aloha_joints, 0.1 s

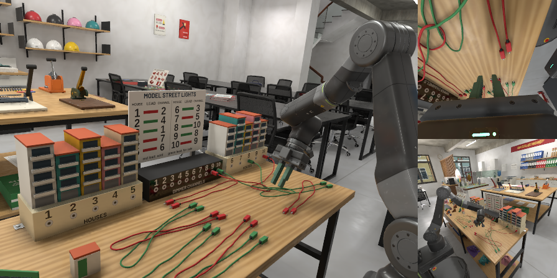R joints 27 36 83 30 74 -121, 487 -161 92, 7 50 -87, -99 14 0, 20. Torso joints 323. Base. Camera 50 663 466, 66 -71 -26, -71 -70 8
[0.469, 0.628, 1.446, 0.518, 1.288, -2.105, 0.18, 0.323, 0.000, 0.000, 0.000]

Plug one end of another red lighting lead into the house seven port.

[0.487, 0.637, 1.482, 0.455, 1.347, -2.293, 0.18, 0.323, 0.000, 0.000, 0.000]
